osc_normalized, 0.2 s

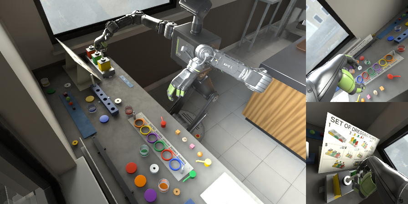R 510 -460 195, 3 -4 -100, 80 -60 5, 1, tips 18 34 106, 19 56 108, 6 45 63, -10 43 56, -22 42 51. L 424 329 347, -1 0 -100, -100 0 1, 58, tips 15 -11 124, 24 -83 125, 7 -83 125, -10 -40 66, -22 -39 60. Base. Camera 872 785 962, -38 -57 -73, -83 55 1

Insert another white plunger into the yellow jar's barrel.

[0.000, 0.000, -0.063, 0.000, 0.000, 0.000, 1.00, 0.000, 0.000, 0.000, 0.000, 0.000, 0.000, 0.000, 0.000, 0.000, 0.000, 0.000, 0.000, 0.000, 0.000, 0.000, 0.000, 0.000, 0.000, 0.000, 0.000, 0.000, -0.20, 0.000, 0.000, 0.000, 0.000, 0.000, 0.000, 0.000, 0.000, 0.000, 0.000, 0.000, 0.000, 0.000, 0.000, 0.000, 0.000, 0.000, 0.000]
